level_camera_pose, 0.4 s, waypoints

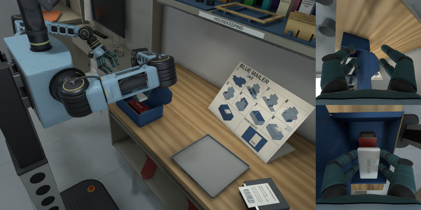R -58 679 955, 0 100 0, -79 0 -62, 45, tips 19 -29 131, 19 31 131, -19 31 131, -19 -30 131. L -230 630 1149, 57 81 -17, 37 -7 93, 55, tips 19 36 131, 19 -35 131, -19 -36 131, -19 36 131. Base. Camera 1642, 3 61 79, 100 -4 0
R485670489500600500421500438045t500500500i500500500m500500500r500500500 L442657537557581483537493593055t500500500i500500500m500500500r500500500 B500500500

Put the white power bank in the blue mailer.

R486678489500600500421500438030t500511498i500482496m500482496r500517496 Li500499501
